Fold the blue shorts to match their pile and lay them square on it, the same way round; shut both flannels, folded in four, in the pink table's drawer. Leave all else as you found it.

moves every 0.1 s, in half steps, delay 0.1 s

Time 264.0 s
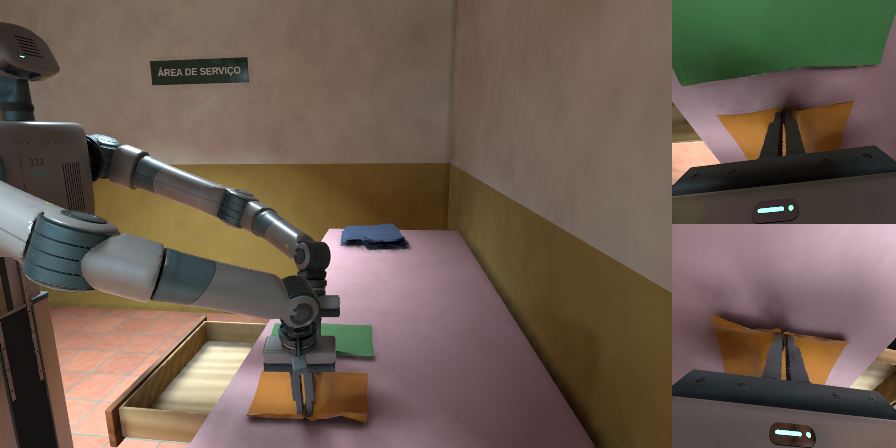C513 R482636433501597524400500503007e407538390 L483636466499595468600499496006e426553548

R498454498 L498456502502500500495
R496434498500502500500 L498436502
R496422500 L496424502
R494420501 L496422504
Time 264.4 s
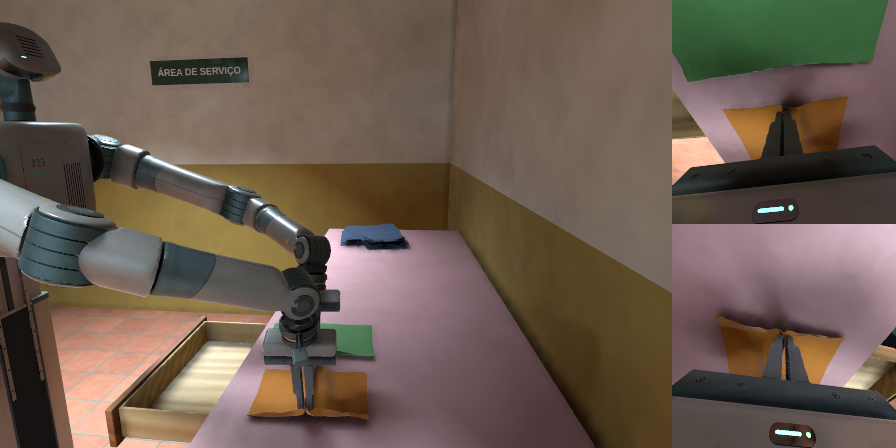C513 R482631433501597524400500504006e406534387 L483630466499595469600499496002e427550550

R496420502 L496422502500502502500
R496422502 L496422502
R496422502 L496422502
R494420503 L494422505
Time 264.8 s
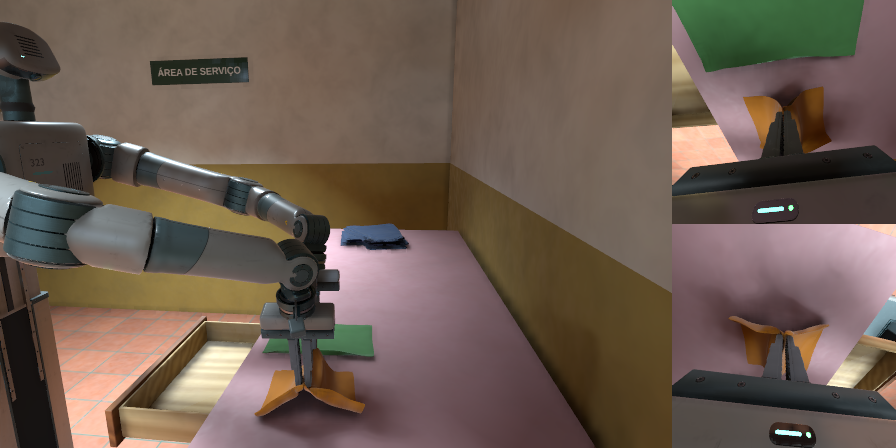C513 R482618433501597524400500504006e405527384 L483618466499595469600500496002e429543553

R490422505 L491422507
R485426510 L485426510
R468444518500502500500 L470442517
R453460527 L455462527500502500500
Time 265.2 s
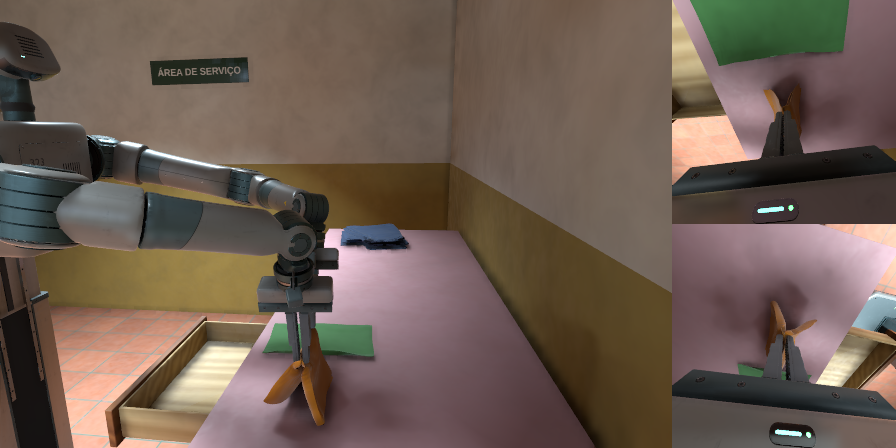C513 R481606433501597524400500504006e404520381 L482605467499595469600500496002e431537556

R439478533500504500500e485476475 L441478534500504500500
R434486537 L436486539
R430490538 L434490539
R430492538500502502500 L432494538500502502500
